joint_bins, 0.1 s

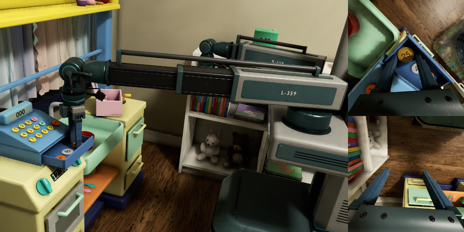R joints 13 8 2 0 -90 -13, 452 -260 73, 0 0 -100, 0 100 0, 80. L joints 16 137 177 0 -90 34, 737 372 72, 0 0 -100, -77 64 0, 43. Torso joints 303. Camera 242 1170 590, 21 -89 -40, -96 -27 10

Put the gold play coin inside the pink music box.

128 128 128 128 128 128 255 128 128 128 128 128 128 94 128
